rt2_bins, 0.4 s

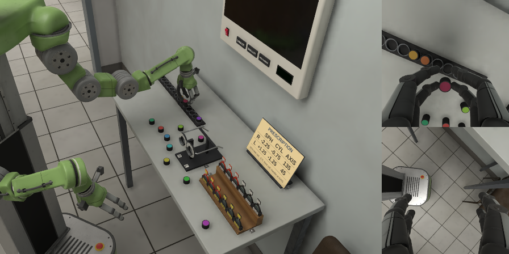R 384 -40 105, 4 31 -95, 99 12 9, 126, tips 18 -74 147, 18 74 147, -18 74 147, -18 -74 147. L 352 695 75, 3 11 -99, 97 -26 0, 20, tips 18 18 146, 18 -18 146, -18 -19 146, -18 19 147. Base. Camera 945 -613 1100, -31 70 -64, 91 42 3

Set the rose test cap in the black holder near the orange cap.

0 128 128 128 128 128 128 0 128 128 128 128 128 128 128 128 128 128 128 128 137 141 108 128 127 135 215 128 128 128 128 128 128 128 129 128 128 127 128 128 128 128
